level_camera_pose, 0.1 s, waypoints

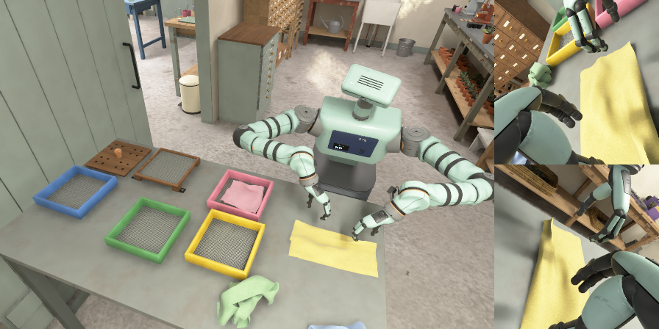R 280 757 684, 0 100 0, 65 0 -76, 51, tips 12 7 104, 18 71 105, 3 71 105. L 419 758 586, 1 100 1, 97 -1 23, 51, tips 12 -8 105, 18 -71 106, 4 -71 106. Base. Camera 858, 3 63 77, 100 -4 0
R570689421500600500565500424051t500500500i500500500m500500500 L605689396501600501597499523051t500500500i500500500m500500500 B500500500

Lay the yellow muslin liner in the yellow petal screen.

R578694417501600500580500441052t500499500 L594694392500600500600500502052t500501500 B499500500
